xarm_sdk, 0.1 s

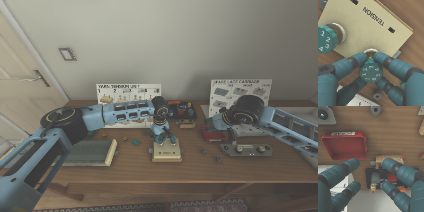R 468 -267 183, 42 0 -91, 0 100 0, 30, tips 19 -23 131, 19 23 131, -19 23 131, -19 -23 131. L 467 -6 96, 0 0 -100, -57 82 0, 7, tips 19 11 130, 19 -13 131, -19 -12 130, -19 13 130. Base. Head 0 40. Camera 139 -2 598, 76 0 -65, 0 -100 0
right.set_servo_cartesian([468.2, -266.9, 183.3, -179.8, 25.0, -180.0])
right.set_gripper_position(228)
right.move_thumb(18.9, -22.9, 131.4)
right.move_index(18.6, 23.3, 131.2)
right.move_middle(-18.6, 23.3, 131.0)
right.move_ring(-18.6, -23.1, 130.8)
left.set_servo_cartesian([466.7, -6.4, 96.2, -179.9, -0.2, -145.1])
left.set_gripper_position(56)
left.move_thumb(19.2, 11.0, 130.4)
left.move_index(18.6, -12.5, 130.7)
left.move_middle(-18.6, -12.1, 130.2)
left.move_ring(-18.6, 13.4, 130.0)
base.move(0.0, 0.0, 0.0)
head.move(0.0, 40.1)

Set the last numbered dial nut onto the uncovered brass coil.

right.set_servo_cartesian([468.3, -266.6, 183.3, -179.8, 25.0, -179.9])
right.set_gripper_position(229)
right.move_thumb(18.5, -22.1, 130.5)
right.move_index(18.6, 23.6, 131.2)
right.move_middle(-18.6, 23.5, 131.0)
right.move_ring(-18.6, -23.2, 130.8)
left.set_servo_cartesian([466.7, -6.0, 95.2, -180.2, -0.1, -143.8])
left.set_gripper_position(40)
left.move_index(18.6, -12.0, 130.5)
left.move_middle(-18.6, -11.7, 130.2)
left.move_ring(-18.6, 12.9, 130.0)
base.move(0.0, -0.2, 0.0)
